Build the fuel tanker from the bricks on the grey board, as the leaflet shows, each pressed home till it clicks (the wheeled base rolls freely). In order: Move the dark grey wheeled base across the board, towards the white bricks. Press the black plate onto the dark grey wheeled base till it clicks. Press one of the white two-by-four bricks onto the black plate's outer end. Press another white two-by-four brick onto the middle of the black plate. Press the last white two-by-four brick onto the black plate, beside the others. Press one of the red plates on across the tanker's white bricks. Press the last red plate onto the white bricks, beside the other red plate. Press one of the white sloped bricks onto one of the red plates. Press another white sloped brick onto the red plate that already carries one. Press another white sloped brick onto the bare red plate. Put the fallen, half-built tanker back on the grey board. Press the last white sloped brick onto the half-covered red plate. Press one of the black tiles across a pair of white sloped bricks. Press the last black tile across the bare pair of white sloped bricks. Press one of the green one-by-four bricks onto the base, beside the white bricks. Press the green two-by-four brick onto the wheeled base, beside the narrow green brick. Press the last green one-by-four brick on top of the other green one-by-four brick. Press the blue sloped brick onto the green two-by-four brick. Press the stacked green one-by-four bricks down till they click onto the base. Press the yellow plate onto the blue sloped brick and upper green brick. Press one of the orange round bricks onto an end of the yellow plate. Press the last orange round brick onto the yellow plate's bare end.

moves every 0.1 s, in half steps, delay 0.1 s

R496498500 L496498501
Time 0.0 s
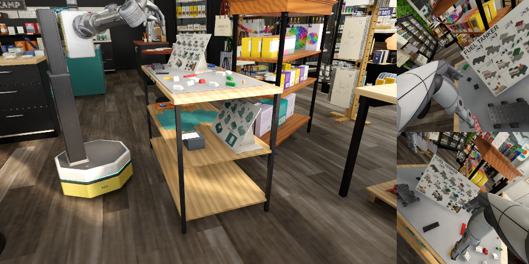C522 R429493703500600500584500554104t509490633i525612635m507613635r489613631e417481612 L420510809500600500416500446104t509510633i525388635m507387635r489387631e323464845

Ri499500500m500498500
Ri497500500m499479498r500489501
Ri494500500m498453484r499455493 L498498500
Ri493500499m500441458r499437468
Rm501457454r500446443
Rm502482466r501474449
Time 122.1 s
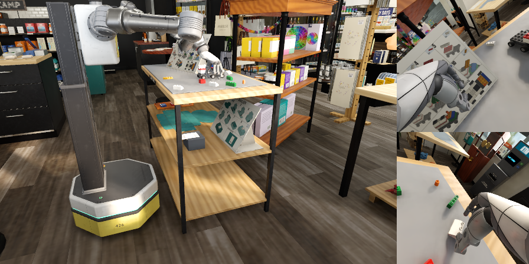C522 R524566613500600500577500436033t514517624i516585625m507547580r489544571e493498542 L477544741500600500405500468005t517465622i518434624m507453580r489457572e373467766

hold
hold
hold
R499498496 L499496496
R502500494 L500496494
hold
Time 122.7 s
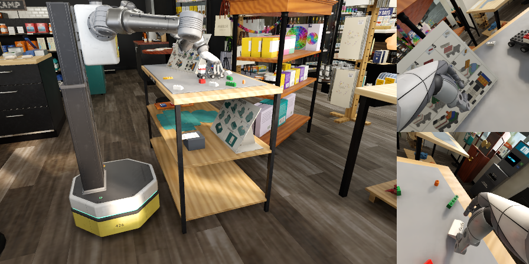C522 R524566612500600500577500436033t514517624i516585625m507547580r489544571e493498542 L477544740500600500405500468005t517465622i518434624m507453580r489457572e373466766

hold
hold
R496510499
R496522501
R496526499
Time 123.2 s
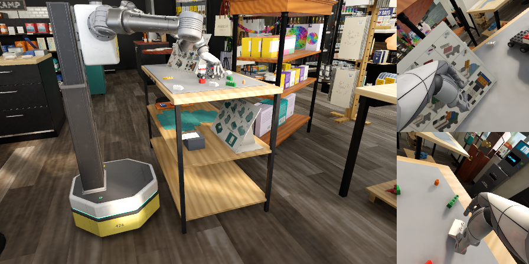C522 R524568612500600500577500436033t514517624i516585625m507547580r489544571e493498542 L477544740500600500405500468005t517465622i518434624m507453580r489457572e374466766

R496522499t500501498i500498498
R496514499t501505498i500495498
R499506497t502508498i501492498
Rt502510499i501490500
Ri500495500
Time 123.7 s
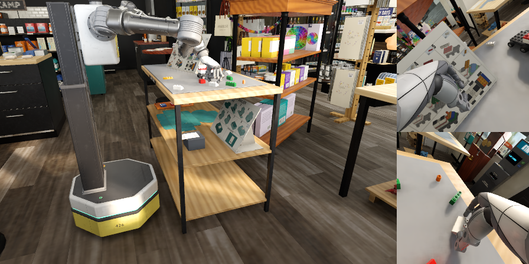C522 R524572612500600500577500436024t515523622i517578623m507547580r489544571e493502543 L477544740500600500405500468005t517465622i518434624m507453580r489457572e374466766

Rt499497500i500498499
Rt499502500i501494497m500500498r500500498
Rt500506499i502490496m500500496r500500497
Rt500509498r500500497
R498498499t501512496i502489497m500500497r500500497
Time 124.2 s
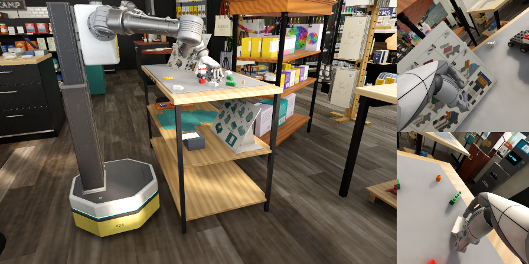C522 R524572612500600500577500436025t515521623i517576623m507548577r489544569e493502543 L477544740500600500405500468005t517465622i518434624m507453580r489457572e374466766

R498490499t501512496m500500497r500500497
R497480501t501512497m500500497r500500497
R497472509500494500500t501511498i501488497m500500497r500500497
R497466522500484500500t501511498m500500497r500501497
R496464539500476500500e505474516
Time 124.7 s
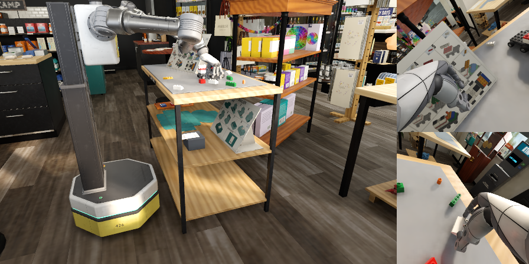C522 R523568614500600500579500438024t515522622i517577624m507548573r489544564e493500543 L477544740500600500405500468005t517465622i518434624m507453580r489457572e374466766

R495462553502470501500t501511497m500500497r500501497e506472525
R493460567502466501500
R493456578500466500500t501511498i502488496m500501497r500501498
R492450588500466500500
R491448596502466501500e507474563
